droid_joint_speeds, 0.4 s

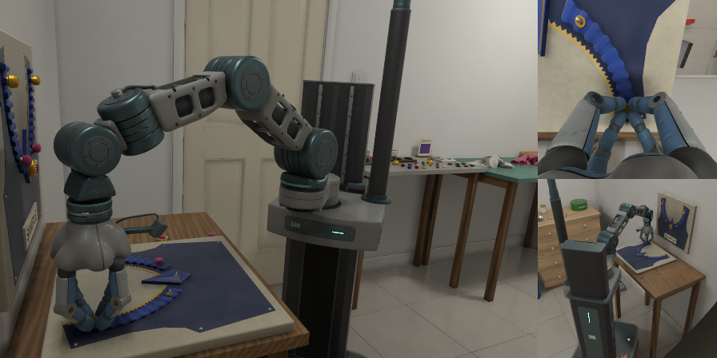R joints -2 26 50 68 0 62 -23, 676 -192 44, 1 0 -100, 100 -1 1, 11, tips 0 -16 157, 16 0 157, 0 13 156, -14 0 156. Torso joints 556. Base. Camera 1093 221 400, -92 -32 -22, -34 94 6

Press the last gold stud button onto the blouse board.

[-0.01, 0.01, -0.11, 0.03, 0.00, 0.07, 0.00, 1.00, 0.000, 0.000, 0.000, 0.000, 0.000, 0.000, 0.000, 0.000, 0.000, 0.000, 0.000, 0.000, 0.000, 0.000, 0.000, 0.000]
